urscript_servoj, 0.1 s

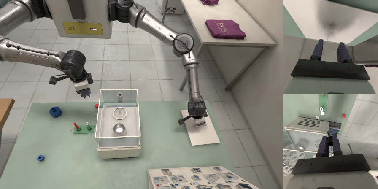R joints 99 10 -100 96 98 -81 -26, 472 51 309, 0 0 -100, -94 -35 0, 15. L joints 79 57 -118 54 76 -60 105, 526 676 96, -4 47 -88, -100 -6 1, 42. Torso joints 320. Base. Camera 894 244 877, -58 10 -81, 6 99 8
servoj([1.7241, 0.1691, -1.7445, 1.6672, 1.7093, -1.4076, -0.4514]) # right
rq_move(215) # right
servoj([1.3788, 0.9892, -2.0661, 0.9441, 1.3205, -1.0421, 1.8292]) # left
rq_move(141) # left
set_torso([0.320])
set_base([0.000, 0.000, 0.0000])

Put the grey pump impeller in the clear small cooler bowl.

servoj([1.7521, 0.0730, -1.6865, 1.5266, 1.7588, -1.4765, -0.7707]) # right
rq_move(255) # right
servoj([1.3756, 0.9882, -2.0661, 0.9423, 1.3213, -1.0397, 1.8292]) # left
set_torso([0.321])
set_base([0.000, 0.000, 0.0001])
